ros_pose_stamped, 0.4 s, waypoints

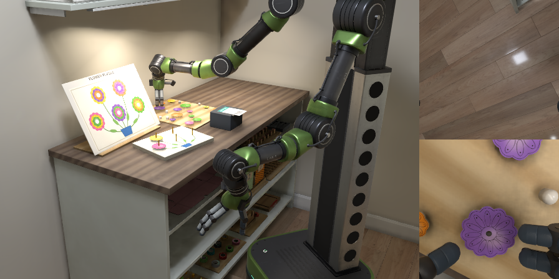R 488 -718 832, 1 0 -100, 22 98 0, 48, tips 0 -33 129, 12 32 131, -12 32 131. L 566 326 765, 32 -11 -94, -95 -7 -31, 126, tips 0 75 145, 12 -74 147, -12 -74 147. Base. Camera 1011 1373 1538, -33 -86 -39, -94 35 1
right_pose: {position: {x: 0.4879, y: -0.7181, z: 0.8324}, orientation: {x: 0.108, y: 0.994, z: 0.001, w: 0.003}}
right_gripper: {position: 0.0480}
right_thumb: {thumb_x: 0.0000, thumb_y: -0.0330, thumb_z: 0.1292}
right_index: {index_x: 0.0115, index_y: 0.0321, index_z: 0.1307}
right_middle: {middle_x: -0.0115, middle_y: 0.0322, middle_z: 0.1307}
left_pose: {position: {x: 0.5656, y: 0.3255, z: 0.7653}, orientation: {x: -0.716, y: 0.677, z: -0.156, w: 0.071}}
left_gripper: {position: 0.1261}
left_thumb: {thumb_x: 0.0000, thumb_y: 0.0752, thumb_z: 0.1454}
left_index: {index_x: 0.0115, index_y: -0.0741, index_z: 0.1465}
left_middle: {middle_x: -0.0115, middle_y: -0.0741, middle_z: 0.1465}
base: {forward: 0.0000, left: 0.0000, turn_left: 0.000}

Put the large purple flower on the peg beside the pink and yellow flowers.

right_pose: {position: {x: 0.4864, y: -0.7171, z: 0.8146}, orientation: {x: 0.113, y: 0.994, z: 0.001, w: 0.003}}
right_gripper: {position: 0.0483}
right_thumb: {thumb_x: 0.0000, thumb_y: -0.0332, thumb_z: 0.1293}
right_index: {index_x: 0.0115, index_y: 0.0318, index_z: 0.1307}
right_middle: {middle_x: -0.0115, middle_y: 0.0319, middle_z: 0.1307}
left_pose: {position: {x: 0.5656, y: 0.3254, z: 0.7653}, orientation: {x: -0.716, y: 0.677, z: -0.156, w: 0.071}}
base: {forward: -0.0001, left: 0.0000, turn_left: 0.000}
